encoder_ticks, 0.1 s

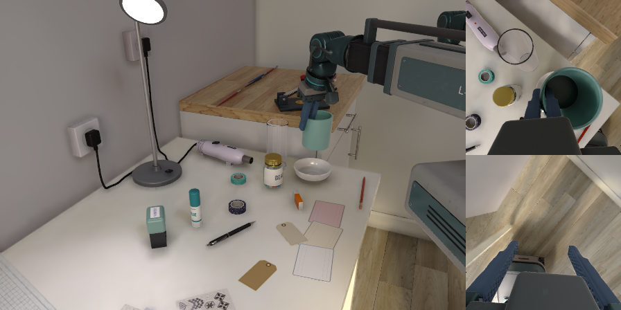R joints 0 178 165 0 -90 0, 794 -170 152, 0 0 -100, 0 -100 0, 80. L joints 17 32 55 2 -70 -4, 598 331 167, 34 8 -94, 22 -98 0, 7. Torso joints 652. Camera -338 618 556, 89 -8 -44, -11 -99 -3
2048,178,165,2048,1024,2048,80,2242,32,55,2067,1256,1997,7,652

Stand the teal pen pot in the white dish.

2048,178,165,2048,1024,2048,80,2244,32,55,2067,1253,1995,0,652
